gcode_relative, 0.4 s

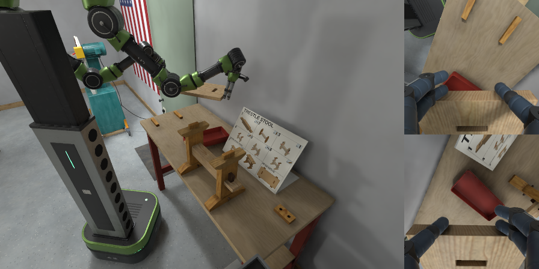R 288 -746 344, 5 19 -98, -98 19 -1, 66, tips 0 -42 145, 12 41 147, -12 42 146. L 425 -321 343, -8 -18 -98, 91 -42 0, 66, tips 0 42 145, 12 -41 147, -12 -41 147. Base. Camera -825 -765 833, 81 13 -57, 14 -99 -2

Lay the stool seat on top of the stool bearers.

T1 G91 G1 X0.1 Y0.3 Z0.2 A0.0 B0.0 C0.0 S64.7
T2 G91 G1 X0.0 Y0.0 Z0.0 A0.0 B0.0 C0.0 S66.7
T2 M100 (thumb) 0.0 -0.4 1.0
M100 (base) 0.1 -0.5 -2.5
